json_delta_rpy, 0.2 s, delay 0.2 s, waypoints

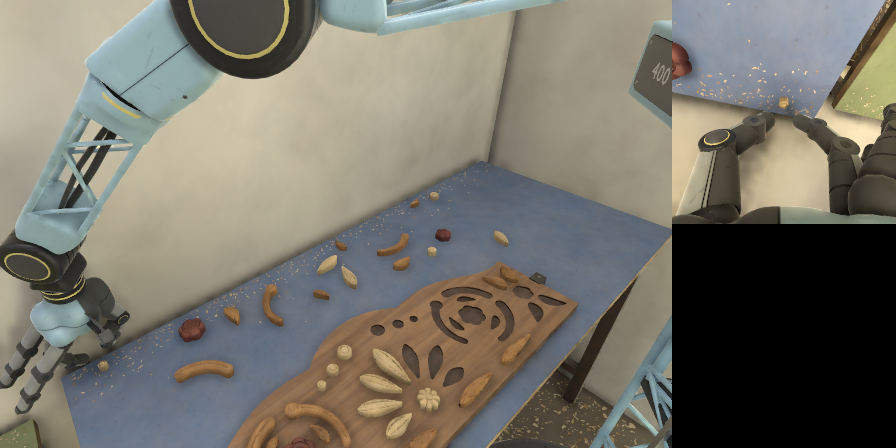R 970 48 65, 22 -10 -97, 44 90 1, 23, tips 0 -24 176, 30 124 157, 0 22 178, -30 125 157. Base. Camera 404 424 661, 19 -80 -56, -98 -21 -4

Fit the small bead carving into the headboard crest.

{"arm": {"position": {"x": 1.8, "y": 1.2, "z": -15.6}, "rotation": {"roll": 0.6, "pitch": -0.3, "yaw": 0.0}, "thumb": {"thumb_x": 0.0, "thumb_y": 0.0, "thumb_z": -0.3}, "index": {"index_x": 0.0, "index_y": 0.1, "index_z": -0.4}, "middle": {"middle_x": 0.0, "middle_y": -0.6, "middle_z": -0.1}, "ring": {"ring_x": 0.0, "ring_y": 0.0, "ring_z": 0.1}}, "base": {"forward": 0.1, "left": 0.0, "turn_left": 0.1}}
